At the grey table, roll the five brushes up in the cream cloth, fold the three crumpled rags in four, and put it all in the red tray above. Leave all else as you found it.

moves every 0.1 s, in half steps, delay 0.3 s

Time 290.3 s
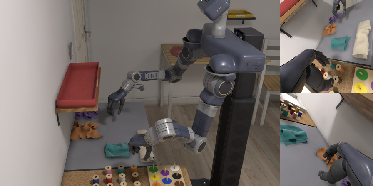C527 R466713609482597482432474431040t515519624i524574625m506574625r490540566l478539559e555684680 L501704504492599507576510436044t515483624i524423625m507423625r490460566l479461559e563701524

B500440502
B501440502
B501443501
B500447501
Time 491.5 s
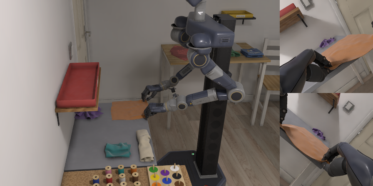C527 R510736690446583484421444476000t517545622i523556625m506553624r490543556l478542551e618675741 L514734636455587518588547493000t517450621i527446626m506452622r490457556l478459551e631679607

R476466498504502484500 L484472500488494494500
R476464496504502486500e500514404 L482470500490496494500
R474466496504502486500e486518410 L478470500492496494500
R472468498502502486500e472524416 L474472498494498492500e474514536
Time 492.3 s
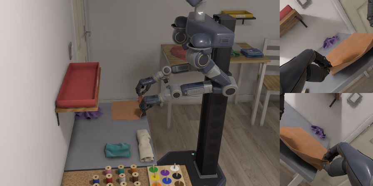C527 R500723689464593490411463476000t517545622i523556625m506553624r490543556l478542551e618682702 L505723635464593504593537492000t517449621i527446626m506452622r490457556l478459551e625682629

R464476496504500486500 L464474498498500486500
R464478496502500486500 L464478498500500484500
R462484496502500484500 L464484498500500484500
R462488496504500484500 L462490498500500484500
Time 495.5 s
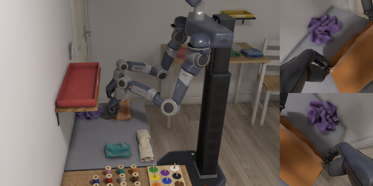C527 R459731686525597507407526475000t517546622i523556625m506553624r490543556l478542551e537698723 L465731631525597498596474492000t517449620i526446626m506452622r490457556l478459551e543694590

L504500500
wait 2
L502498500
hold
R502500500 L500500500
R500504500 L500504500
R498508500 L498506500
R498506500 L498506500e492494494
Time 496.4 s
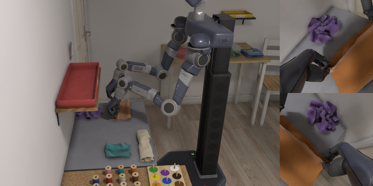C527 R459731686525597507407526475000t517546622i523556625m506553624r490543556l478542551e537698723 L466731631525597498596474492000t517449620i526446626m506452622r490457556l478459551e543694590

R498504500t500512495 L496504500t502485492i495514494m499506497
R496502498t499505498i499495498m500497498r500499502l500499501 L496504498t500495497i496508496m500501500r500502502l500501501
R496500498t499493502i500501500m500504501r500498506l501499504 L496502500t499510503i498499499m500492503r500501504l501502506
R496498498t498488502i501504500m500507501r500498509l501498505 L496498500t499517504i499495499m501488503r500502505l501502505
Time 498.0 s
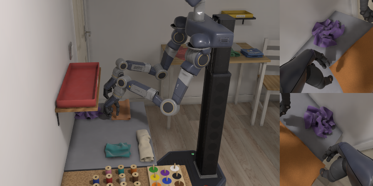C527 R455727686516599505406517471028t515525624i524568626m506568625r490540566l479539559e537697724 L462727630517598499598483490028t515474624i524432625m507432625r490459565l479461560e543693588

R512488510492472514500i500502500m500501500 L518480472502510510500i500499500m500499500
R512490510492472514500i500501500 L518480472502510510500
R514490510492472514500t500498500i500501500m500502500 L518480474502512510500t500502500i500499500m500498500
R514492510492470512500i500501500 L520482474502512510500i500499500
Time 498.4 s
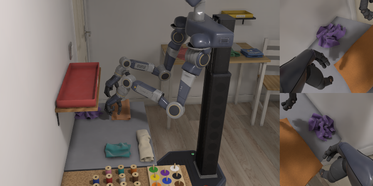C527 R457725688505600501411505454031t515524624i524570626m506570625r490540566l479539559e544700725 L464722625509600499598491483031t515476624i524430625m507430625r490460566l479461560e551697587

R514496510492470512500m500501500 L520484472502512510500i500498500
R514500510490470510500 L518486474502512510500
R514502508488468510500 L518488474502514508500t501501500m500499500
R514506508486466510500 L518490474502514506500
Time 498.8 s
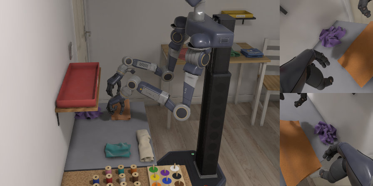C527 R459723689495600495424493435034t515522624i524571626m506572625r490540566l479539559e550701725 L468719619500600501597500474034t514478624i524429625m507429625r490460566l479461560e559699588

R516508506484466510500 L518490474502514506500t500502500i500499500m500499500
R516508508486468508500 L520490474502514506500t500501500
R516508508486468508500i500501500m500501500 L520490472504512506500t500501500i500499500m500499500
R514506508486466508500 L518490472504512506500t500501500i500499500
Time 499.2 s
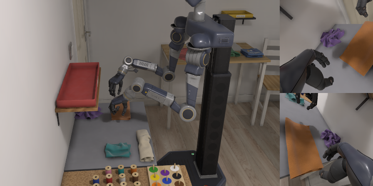C527 R461724691491598485441482422034t515522624i524571626m506572625r490540566l479539559e552701726 L471716614495600502594505466036t515478624i524428625m507428625r490460566l479461560e564701589

R514508508486466508500 L518490474502514506500i500499500m500498500
R514508508486466508500 L518490474502514506500t500501500
R512506506488472508500 L516492478502512506500
R508502502494486504500 L510496488
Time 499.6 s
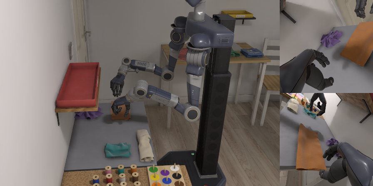C527 R464726692490595472463470412035t515522624i524572626m506572625r490540566l479539559e551701728 L474714608490599505589511457038t515480624i524427625m507427625r490460566l479461560e569702591

hold
hold
R500498500500500500500
hold
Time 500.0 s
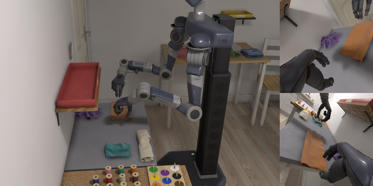C527 R466727692491593464479463410035t515522624i524572626m506572625r490540566l479539559e548700730 L477713605488599507586514451040t515480624i524426625m507425625r490460566l479461560e571702593

R502502500498496500500i500499500m500499500
R506510500492486500500
R506514500486476502500t500501500
R504514502484474502500m500499500
R504516502486474500500t501502500i500498500
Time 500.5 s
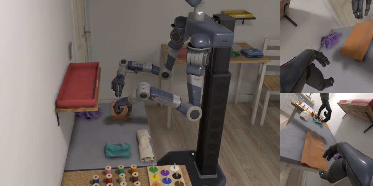C527 R466727692492592462482461410035t515522624i524572626m506572625r490540566l479539559e547699730 L477713605488599507586514451040t515480624i524426625m507425625r490460566l479461560e571702593

R506516502486474500500t500501500i500499500m500499500
R506514500488478502500
R504518500 L502498500
R504522498498498500500
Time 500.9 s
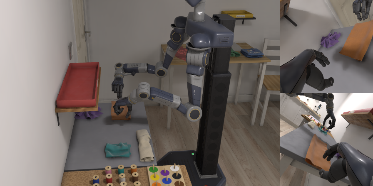C527 R467731692501587451499451413032t515523624i524570626m506571625r490540566l479539559e540696733 L477713605488599507586514451040t515480624i524426625m507425625r490460566l479461560e571702593

R502522498
R502518498t500502500i500498500m500499500
R502510496t501506499i499496499m500497499r500500499l500500499
R502502494t500501500i500499500m500499500r500500501l501500500
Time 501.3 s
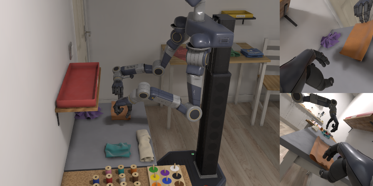C527 R468735692504585447506447415032t515523624i524570626m506571625r490540566l479539559e535694734 L477713605488599507586514451040t515480624i524426625m507425625r490460566l479461560e571702593

R502500492t501507499i499496499m500496499r500500499l500500499
R502500492t500499500i500501500m500501500r500500501l500500501
R502500494t500506499i500497499m500497499r500500499l500500499
R502498496t499497501i501501501m500500501r500500501l500500501
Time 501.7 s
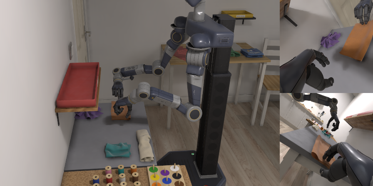C527 R468737691504585447506447415025t515527624i523567625m506568625r490540566l479539559e534694733 L477713605488599507586514451040t515480624i524426625m507425625r490460566l479461560e571702592

Rt500504500i500498500m500498500r500500499l501500500
Rt500499501i500500501m500500501r500500501l500500501
R502498500t500503500i500498500m500499500r501500500
R502496500t500508498i499495499m500495499r500500498l500500498
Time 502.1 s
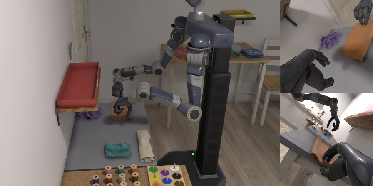C527 R468737690504585447506447415023t515529624i524566625m506567625r490540566l479539559e535694733 L477713605488599507586514451040t515480624i524426625m507425625r490460566l479461560e571702592

Rt499500500i500499500m500499500r499500500l501500500
Rt500506498i500496499m500497499r500500499l501500499
Rt501510497i500494498m500495498r500500497l500500498
Rt502514496i499493498m500494498l500500497
Ri499495498m500495498r500500497
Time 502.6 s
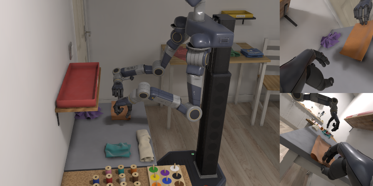C527 R468737690504585447506447415015t515534623i523563625m506564625r490540565l479539559e535694733 L477713605488599507586514451040t515480624i524426625m507425625r490460566l479461560e571702592

R502498500t501509496i499494498m500495498r500500497l501501498
Rt501509497m500495499l501501498
R502498500i499494499r500500497l501501498
R502496500i499493499m500495499r500501497l500500498
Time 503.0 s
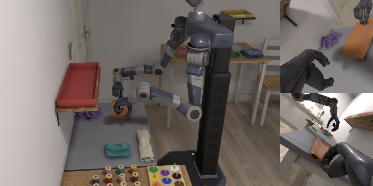C527 R468737690504585447506447415000t516544621i523558623m506559623r490540562l479539556e535694733 L477713605488599507586514451040t515480624i524426625m507425625r490460566l479461560e571702592

R502496500t501510496i499492498m499494498l500500498
R502496500t501511496i499492498r500501498l500501498
R502496500t501512495m499494498
R502496500i499492497r500501499l500501499
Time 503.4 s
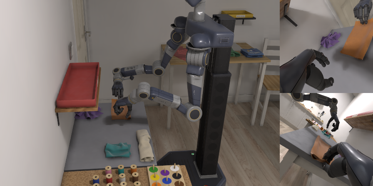C527 R468736690504585447506447415000t516544621i523557624m506557623r490541558l479540553e535694733 L477713605488599507586514451040t515480624i524426625m507425625r490460566l479461560e571702592

Rt501513495i499491497m500494498
Rr499501499
Rr499501499
Rt501514494i498491497m500493497
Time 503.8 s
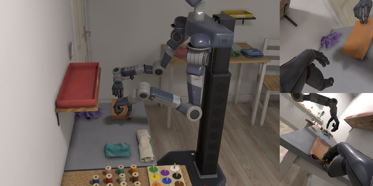C527 R468736690504585447506447415000t516544622i524556625m506556624r490542556l478542551e535694733 L477713605488599507586514451040t515480624i524426625m507425625r490460566l479461560e571702592

hold
Rr500501500
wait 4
R502484490504500500500e504500506
R504470480510500502500
R504466478512500502500i498491497
R504466478512500500500
R504466476512500500500
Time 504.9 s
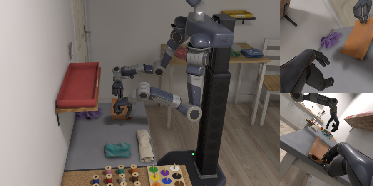C527 R468734688503586449506449414000t516544622i523556625m506555624r490543556l478542551e535694734 L477713605488599507586514451040t515480624i524426625m507425625r490460566l479461560e571702592

R504466474512500502500t501515494i499490496
R504468470514498502500
R504470466514498500500
R504470464514498500500
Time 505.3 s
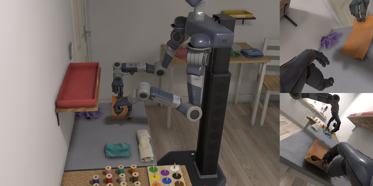C527 R469726683502591459506459409000t516544622i523556625m506555624r490543556l478542551e537695733 L477713605488599507586514451040t515480624i524426625m507425625r490460566l479461560e571702592

R504470464514498502500m500492496
R504474464514500502500
R504476464514500502500
R504480462514500502500
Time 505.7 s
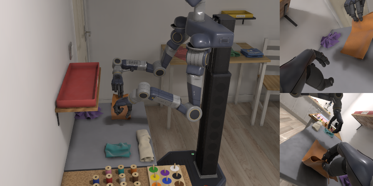C527 R469720675502595470508470405000t516544622i525556625m506555624r490543556l478542551e534694732 L477713605488599507586514451040t515480624i524426625m507425625r490460566l479461560e571702592

R506484460516500502500
R506488460516500502500
R506490462514500502500
R504492462514500502500
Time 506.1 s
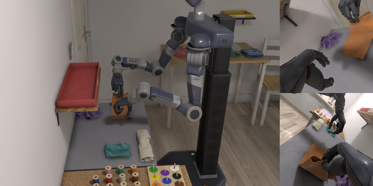C527 R470716669501598479508479403000t516544622i525555625m507555624r490543556l478542551e532693730 L477713605488599507586514451040t515480624i524426625m507425625r490460566l479461560e571702592

R504496460514500500500
R506500460514498500500
R506504462514498502500
R504506464514498502500e474482486
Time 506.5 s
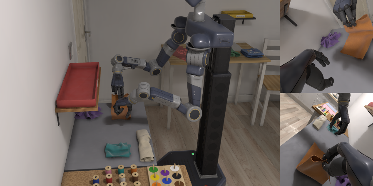C527 R470714660500600491509491401000t516544622i525555625m507555624r490543556l478542551e527691728 L477713605488599507586514451040t515480624i524426625m507425625r490460566l479461560e571702592

R506508466512498502500e476484486
R504506480
hold
hold
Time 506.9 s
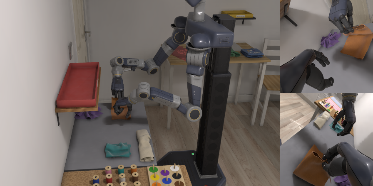C527 R471716651500600503510503401000t516544622i525555625m507555624r490543556l478542551e520687724 L477713605488599507586514451040t515480624i524426625m507425625r490460566l479461560e571702593

hold
R502498500
hold
hold
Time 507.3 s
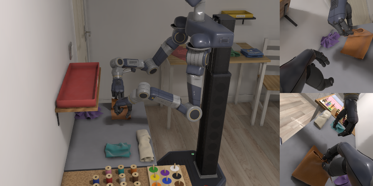C527 R471716651499600503510503401000t516544622i525555625m507555624r490543556l478542551e520687723 L477713605488599507586514451040t515480624i524426625m507425625r490460566l479461560e571702593

hold
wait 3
R502498500502500500500
hold
hold
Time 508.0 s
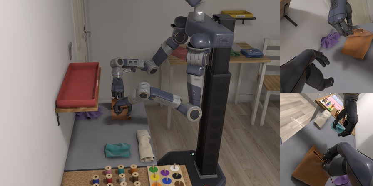C527 R471716650499600503510503401000t516544622i525555625m507555624r490543556l478542551e520687723 L477713605488599507586514451040t515480624i524426625m507425625r490460566l479461560e571702593

hold
hold
R502506490502500500500
R502514480506502500500
R502516476508504502500
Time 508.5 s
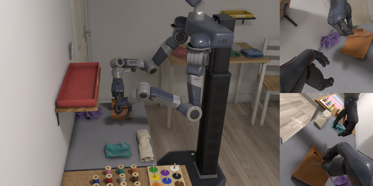C527 R471716650499600504510504401000t516544622i525555625m507555624r490543556l478542551e519687723 L477713605488599507586514451040t515480624i524426625m507425625r490460566l479461560e571702593

R504516476508504502500
R504518476506502502500
R502518478506502500500
R502516482506502500500
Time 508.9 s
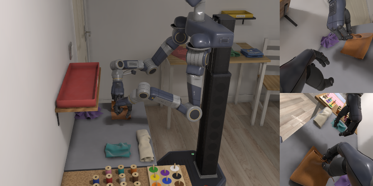C527 R471719646499600509509509401000t516544622i525555625m507555624r490543556l478542551e518686721 L477713605488599507586514451040t515480624i524426625m507425625r490460566l479461560e571702593

R502518484506502502500
R502518484506502502500
R502518486506502502500
R502518488506502500500
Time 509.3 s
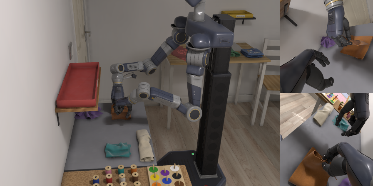C527 R472724641499599514507514401000t516544622i525555625m507555624r490543556l478542551e516685716 L477713605488599507586514451040t515480624i524426625m507425625r490460566l479461560e571702593

R502518490504502500500
R502516492504500500500
R504514494
R502514494502500502500
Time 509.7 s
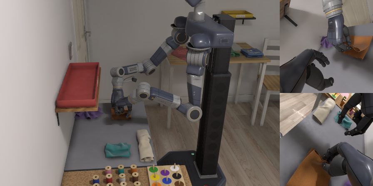C527 R472727639499598518505518402000t516544622i525555625m507555624r490543556l478542551e515684714 L477713605488599507586514451040t515480624i524426625m507425625r490460566l479461560e571702593

R502512494
R502506498
R502502500500500500500
hold
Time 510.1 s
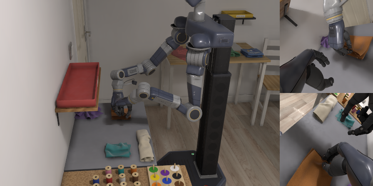C527 R472731637498598521505521402000t516544622i525555625m507555624r490543556l478542551e515684711 L477713605488599507586514451040t515480624i524426625m507425625r490460566l479461560e571702593

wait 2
R502496500
R502498496t501510496i497493498m499495498r500499501l500500501
R502498494t499499500i498500499m499501500r500498504l501499504
R502498494t499490502i499504500m500504501r500498508l501498507
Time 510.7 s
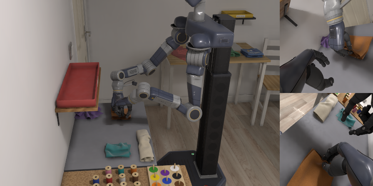C527 R472732637498598521505521402000t516544622i525555625m507555624r490543556l478542551e515684711 L477713605488599507586514451040t515480624i524426625m507425625r490460566l479461560e571702593

R502498494t499485502i500508500m500509501r500499505l500499504
R502498496t500488502i501506501m500505501
R502494496t500490500i501508500m500508500r500500502l500500502
R502490496498502500500t500497500i500503500m500503500l500500502
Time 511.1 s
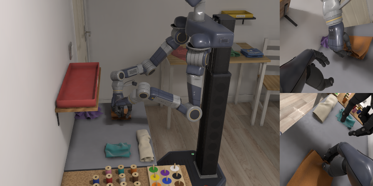C527 R472732635498598521505521402004t515539624i523558625m506558625r490541562l479540556e515684710 L477713605488599507586514451040t515480624i524426625m507425625r490460566l479461560e571702593

R502486496496502500500t500496500i500504500m500505500r500500502
R502480498494504500500t500497500i500503500r500500502l501499501
R502474504492506500500t500497500i500503500m500503500
R500474508490508500500t500498500i500502500
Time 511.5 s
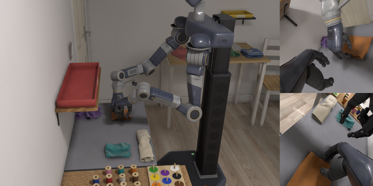C527 R472731634499598520505520402023t515528624i524566625m506566625r490541564l478540558e514683710 L477713605488599507586514451040t515480624i524426625m507425625r490460566l479461560e571702593

R498476516490512500500
R494478524490516502500t500499500i500501500m500501500
R492480530490520502500t500499500
R492482534490522502500t500499500i500501500m500501500
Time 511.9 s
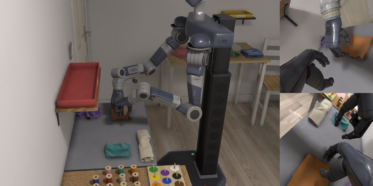C527 R472726634499599514501514401029t515525624i524569625m506569625r490541566l479539559e516684712 L477713605488599507586514451040t515480624i524426625m507425625r490460566l479461560e571702593

R492482536488522502500
R490482534488520502500t500499500i500501500m500501500e524514526
R490482534490520502500
R492482536490522502500t500499500
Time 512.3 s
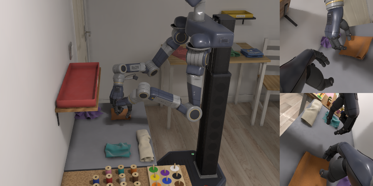C527 R470721640500600507486507401031t515524624i524570625m506570625r490541566l479539560e521689717 L477713605488599507586514451040t515480624i524426625m507425625r490460566l479461560e571702593

R492484536490522504500
R490486538490522504500
R488490540490522504500
R486494542490524506500
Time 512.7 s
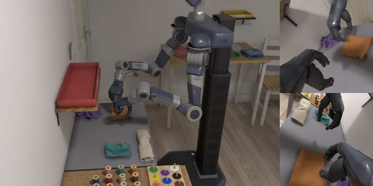C527 R467717648498600497468497405033t515523624i524571625m506571625r490541566l479539560e529693723 L477713605488599507586514451040t515480624i524426625m507425625r490460566l479461560e571702593

R486498544490524508500
R484498546490524508500
R484498546490524508500
R484500544490524508500
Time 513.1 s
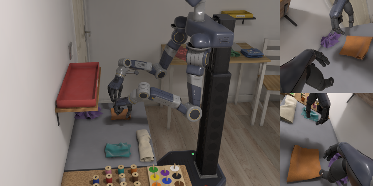C527 R464715655494599491454489412033t515523624i524571625m506571625r490541566l479539560e536696725 L477713605488599507586514451040t515480624i524426625m507425625r490460566l479461560e571702593

R484500546490524508500
R484500544490524508500
R484500544490524508500
R486500542492522506500
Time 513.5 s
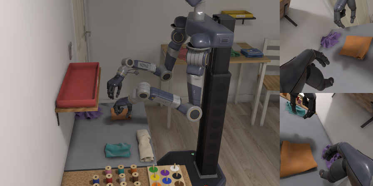C527 R460715665486598485440479423033t515523624i524571625m506571625r490541566l479539560e546700724 L477713605488599507586514451040t515480624i524426625m507425625r490460566l479461560e571702593

R492500526494514504500
R498500510498506502500
hold
hold
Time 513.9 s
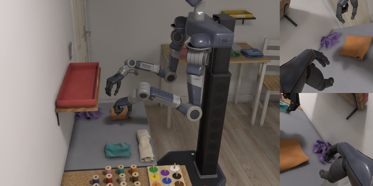C527 R456715675477595480428470438033t515523624i524571625m506571625r490541566l479539560e554702722 L477713605488599507586514451040t515480624i524426625m507425625r490460566l479461560e571702592

hold
hold
L498510530500496498500t500501500i500499500
R502498500 L494520560498490494500
L494522572496488492500t500501500i500499500e496502504
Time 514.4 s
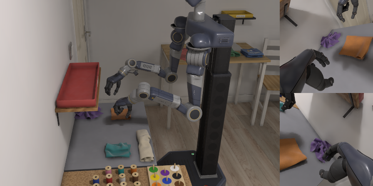C527 R455716676476595480427469439033t515523624i524571625m506571625r490541566l479539560e554702722 L477713605488599507586514451040t515480624i524426625m507425625r490460566l479461560e571702592

L494520570496488494500t500501500i500499500m500499500e492500500
L494522568496488494500t500501500e488500500
L494522570498490494500t500502500i500499500m500499500e480498498
L494522566498490496500e476496494
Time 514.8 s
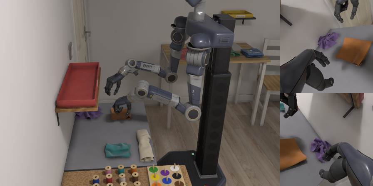C527 R455715676476595480427469439033t515523624i524571625m506571625r490541566l479539560e554703722 L476717615492600505589510456041t515481624i524425625m507425625r490460566l479461560e571702594

L494522558498492496500
L496522548498494498500
L496522538
L498522528500498500500
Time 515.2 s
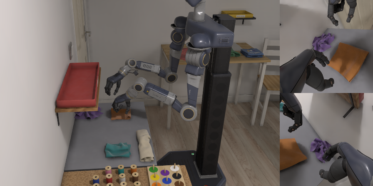C527 R455715676476595480427469439033t515523624i524571625m506571625r490541566l479539560e554703722 L474723631496600502593504464044t515483624i524424625m507424625r490460566l479461560e565702593

L498522522
L498522520
L498522518
L500520512
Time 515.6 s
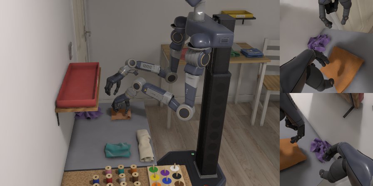C527 R455715676476595480427469439033t515523624i524571625m506571625r490541566l479539560e554703722 L473727638497600501594503466044t515483624i524424625m507424625r490460566l479461560e563701593

L500518506
L502514504
L502508502
L502504500
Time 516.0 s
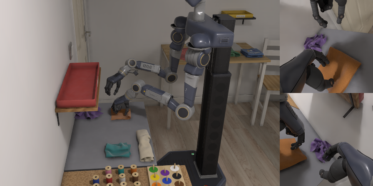C527 R455715676476595480427469439033t515523624i524571625m506571625r490541566l479539560e554703722 L472732642497600501594503466044t515483624i524424625m507424625r490460566l479461560e563702594

L502504498
hold
hold
L508504488t501500500
L516504476
